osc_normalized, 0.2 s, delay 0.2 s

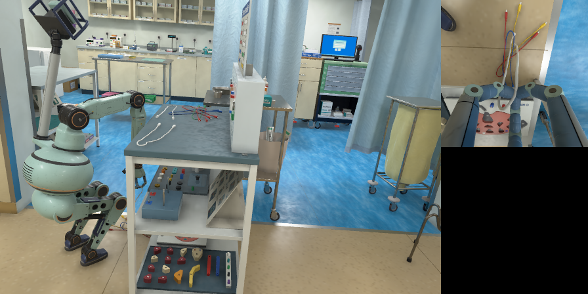R 381 -7 315, 1 0 -100, 98 21 1, 0, tips 0 -9 132, 7 5 133, -4 4 132. Base. Camera -811 -1680 1336, 73 60 -33, 66 -75 7

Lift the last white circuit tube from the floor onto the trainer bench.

[0.023, 0.035, 0.138, 0.006, -0.003, 0.059, 1.00, 0.000, 0.000, 0.000, 0.000, 0.000, 0.000, 0.000, 0.000, 0.000, 0.000, 0.000, 0.000]
